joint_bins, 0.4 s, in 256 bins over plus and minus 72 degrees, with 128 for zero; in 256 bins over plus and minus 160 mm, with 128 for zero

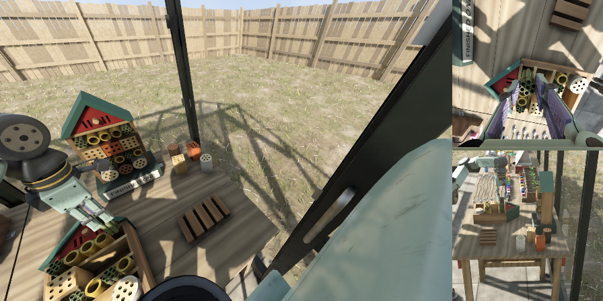R joints -82 105 66 123 64 101 29, 568 103 188, 0 0 -100, -97 -25 0, 30. Torso joints 584. Base. Camera 224 -50 562, 61 -45 -65, -59 -80 0

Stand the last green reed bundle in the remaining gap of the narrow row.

128 126 131 131 131 126 127 54 128 128 128 128
